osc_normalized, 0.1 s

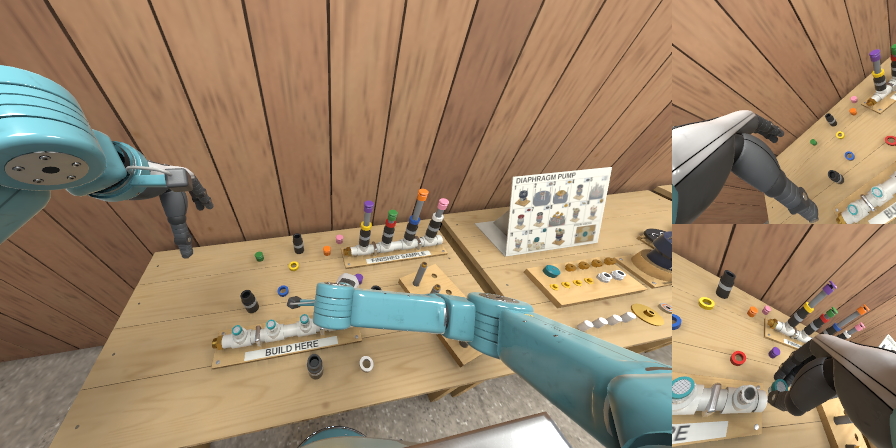R 406 -85 145, 0 0 -100, 85 -52 0, 17, tips 15 30 124, 21 60 126, 4 62 125. L 441 173 440, 0 0 -100, -100 0 0, 96, tips 15 12 123, 21 -106 124, 4 -106 125. Base. Camera 122 -14 702, 72 -13 -68, -17 -98 0

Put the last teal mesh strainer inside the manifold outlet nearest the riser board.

[0.004, 0.024, -0.033, 0.005, 0.000, 0.010, 0.97, 0.000, 0.000, 0.000, 0.000, 0.000, 0.000, 0.000, 0.000, 0.000, 0.000, 0.000, 0.000, 0.000, 0.000, 0.000, -1.00, 0.000, 0.000, 0.000, 0.000, 0.000, 0.000, 0.000, 0.000, 0.000, 0.000, 0.000, 0.000]
